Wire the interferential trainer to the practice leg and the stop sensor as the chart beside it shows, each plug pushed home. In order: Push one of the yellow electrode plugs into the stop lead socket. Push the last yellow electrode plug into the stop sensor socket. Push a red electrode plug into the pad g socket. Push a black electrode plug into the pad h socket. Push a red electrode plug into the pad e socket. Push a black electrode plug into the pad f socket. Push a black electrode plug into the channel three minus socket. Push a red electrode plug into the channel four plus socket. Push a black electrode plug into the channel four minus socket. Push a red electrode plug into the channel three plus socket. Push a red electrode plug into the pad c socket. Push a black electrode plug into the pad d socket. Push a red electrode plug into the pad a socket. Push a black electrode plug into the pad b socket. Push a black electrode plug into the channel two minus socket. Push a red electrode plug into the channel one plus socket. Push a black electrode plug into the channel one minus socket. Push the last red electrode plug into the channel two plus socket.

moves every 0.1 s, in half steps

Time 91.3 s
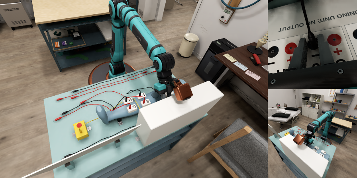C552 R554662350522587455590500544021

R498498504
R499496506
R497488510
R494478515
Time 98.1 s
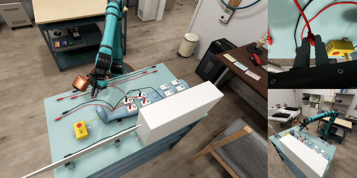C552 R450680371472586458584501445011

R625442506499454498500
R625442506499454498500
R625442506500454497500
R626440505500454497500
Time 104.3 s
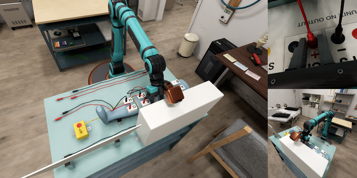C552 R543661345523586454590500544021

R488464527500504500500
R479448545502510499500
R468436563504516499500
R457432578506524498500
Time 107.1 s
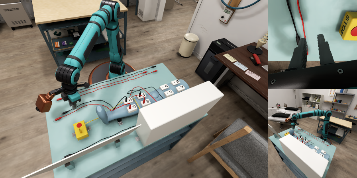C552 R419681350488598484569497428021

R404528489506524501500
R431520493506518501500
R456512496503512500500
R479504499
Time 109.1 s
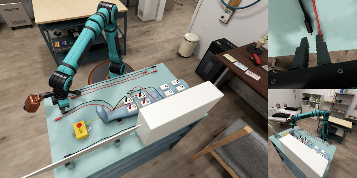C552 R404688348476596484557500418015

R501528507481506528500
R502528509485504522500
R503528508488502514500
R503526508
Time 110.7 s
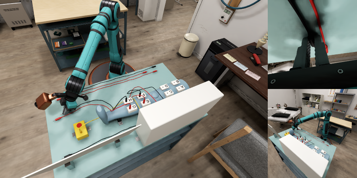C552 R405698350458587474554501416010

R508470504499498498500
R526450507499492498500
R547440511500482500500
R576436516498472501500
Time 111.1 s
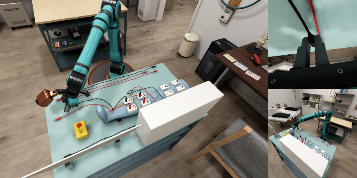C552 R409691350459587472557500418010

R599440519498464501500
R615444524499460498500
R621446524499458498500
R624448525499456498500
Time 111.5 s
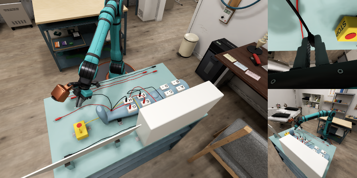C552 R431680354467586461577501436010

R625448523499454498500
R625448523500454497500
R625448523500454497500
R625448523499454498500
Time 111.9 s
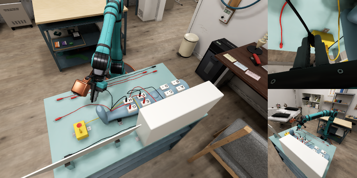C552 R453671358480586454592501460010

R627448522499454498500
R627446519499454498500
R627446519500454497500
R627446519500454497500
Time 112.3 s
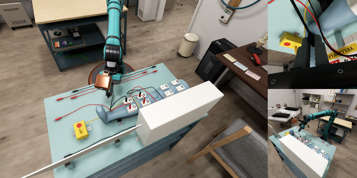C552 R476662361493586450599501488010

R627448519500454497500
R628448516499454498500
R628446516499454498500
R628446516500454497500
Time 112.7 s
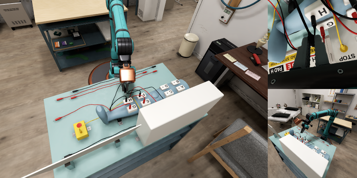C552 R498653364507586450599501516010

R625448513500454497500
R616460505500458497500
R603474495499464498500
R582498478502474499500
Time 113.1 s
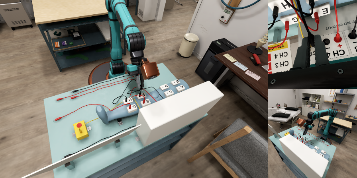C552 R519647365520586453592501540010

R562520466502484499500
R546538451
R535548447
R527550448
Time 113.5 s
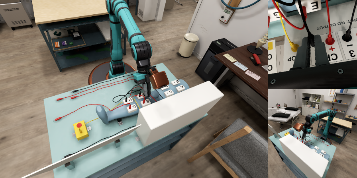C552 R527654356522586455590500544010

R524546450
R521538458
R518530465
R513522477
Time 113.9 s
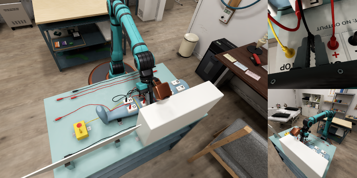C552 R531661348522586455590500544010

R509512485
hold
R502500499
hold
hold
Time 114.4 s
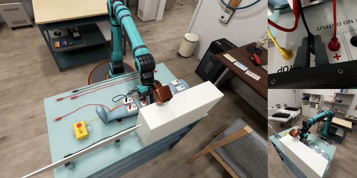C552 R532662346522586455590500544010

R501498502
R503498498
R505498493
R505496491
R505496491
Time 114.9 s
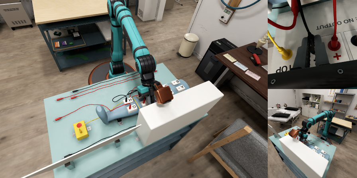C552 R532663345522586455590500544010

R507496492
R507498492
R505498491
R505498491
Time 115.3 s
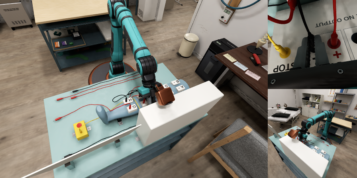C552 R533662343522586455590500544010

R507498489
R507498487
R507498487
R507498487497498500500
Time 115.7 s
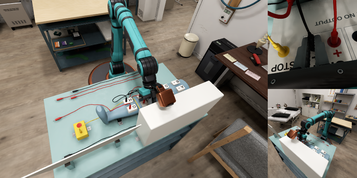C552 R534662342522587456590500544010

R509498485
R509498483
hold
R501498502500500500500
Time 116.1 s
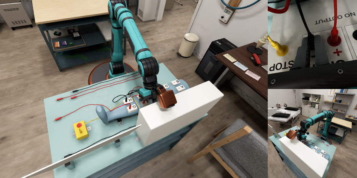C552 R534662341521587457590500544010

R501498502496500498500
hold
hold
hold
hold
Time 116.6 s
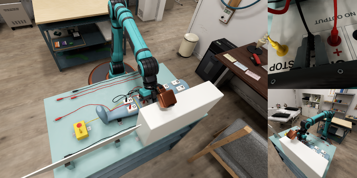C552 R534662341522587456590500544010

R500496503500500500500
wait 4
R500496503499500498510
hold
R501498502496500498500
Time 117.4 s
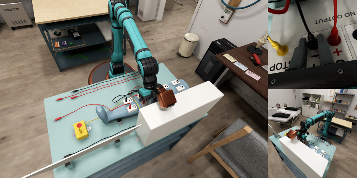C552 R534662341522587455590500544020

R501498502
hold
R499494506
R496488508
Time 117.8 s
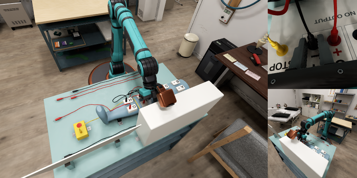C552 R534662341522586454590500544020

R494478515
R487464528502504499500
R479446547503508500500
R467434564504514499500
